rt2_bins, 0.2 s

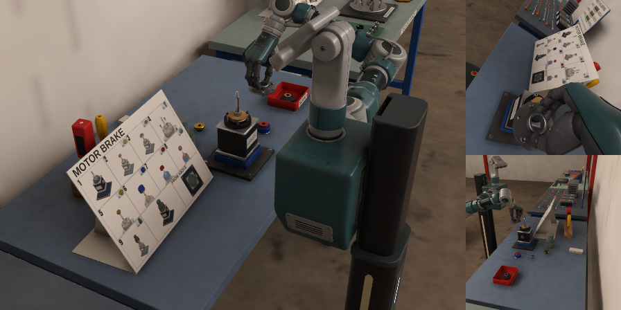R 386 -389 1002, 1 0 -100, 25 97 0, 28, tips 14 24 124, 24 69 125, 6 66 125, -10 43 56, -22 42 51. Base. Camera -279 976 1803, 40 -72 -57, -88 -48 -2

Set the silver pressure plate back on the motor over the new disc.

0 143 154 145 128 128 147 219 128 128 128 128 128 128 128 128 128 128 128 128 128 128 128 128 128 128
